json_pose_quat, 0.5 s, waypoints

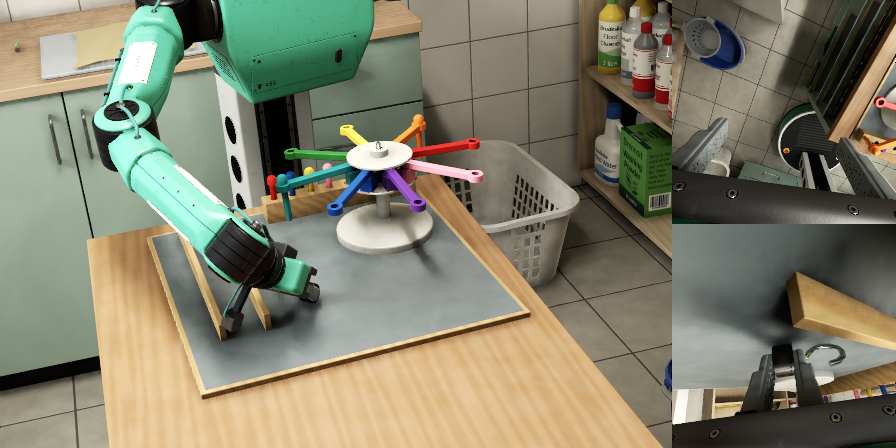R 703 -277 900, -38 60 -71, -84 -54 -1, 19. L 568 348 1239, 0 0 -100, 0 -100 0, 110. Base. Camera 2109 -819 1794, -81 35 -46, 44 89 -9
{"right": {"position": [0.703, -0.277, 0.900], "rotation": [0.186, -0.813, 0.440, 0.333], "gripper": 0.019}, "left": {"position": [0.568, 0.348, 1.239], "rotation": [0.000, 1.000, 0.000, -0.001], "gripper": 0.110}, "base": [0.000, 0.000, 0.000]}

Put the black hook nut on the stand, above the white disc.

{"right": {"position": [0.703, -0.277, 0.894], "rotation": [0.185, -0.813, 0.442, 0.332], "gripper": 0.000}, "left": {"position": [0.568, 0.348, 1.238]}}
